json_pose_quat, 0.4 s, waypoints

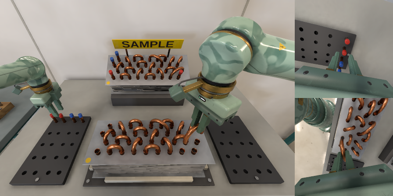R 398 -137 235, -1 0 -100, 86 51 0, 11. L 588 400 95, 0 -1 -100, 100 0 0, 30. Base. Head 0 41. Camera 174 0 526, 76 0 -65, 0 -100 0
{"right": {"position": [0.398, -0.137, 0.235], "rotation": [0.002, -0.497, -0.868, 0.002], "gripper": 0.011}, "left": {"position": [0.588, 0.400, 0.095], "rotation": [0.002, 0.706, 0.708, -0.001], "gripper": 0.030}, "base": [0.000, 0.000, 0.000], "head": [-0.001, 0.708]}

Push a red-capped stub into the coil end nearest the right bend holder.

{"right": {"position": [0.399, -0.138, 0.218], "gripper": 0.000}, "left": {"position": [0.589, 0.400, 0.084]}}
